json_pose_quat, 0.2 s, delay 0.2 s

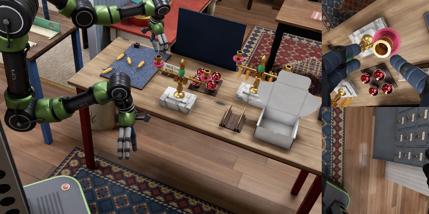R 344 -412 287, -17 -61 -77, -51 -62 60, 126, tips 0 -75 146, 12 74 147, -12 74 147. L 710 143 288, 6 -32 -95, -11 94 -32, 39, tips 0 29 145, 12 -28 147, -12 -28 146. Base. Camera 53 -1187 1221, 35 67 -66, 91 -42 5
{"right": {"position": [0.344, -0.412, 0.287], "rotation": [0.336, 0.900, -0.279, 0.010], "gripper": 0.126, "thumb": [0.000, -0.075, 0.146], "index": [0.012, 0.074, 0.147], "middle": [-0.012, 0.074, 0.147]}, "left": {"position": [0.710, 0.143, 0.288], "rotation": [0.018, -0.060, 0.985, -0.163], "gripper": 0.039, "thumb": [0.000, 0.029, 0.145], "index": [0.012, -0.028, 0.147], "middle": [-0.012, -0.028, 0.146]}, "base": [0.000, 0.000, 0.000]}

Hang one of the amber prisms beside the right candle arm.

{"right": {"position": [0.343, -0.412, 0.287]}, "left": {"position": [0.710, 0.143, 0.289], "gripper": 0.059, "thumb": [0.000, 0.042, 0.149], "index": [0.012, -0.041, 0.150], "middle": [-0.012, -0.042, 0.149]}}
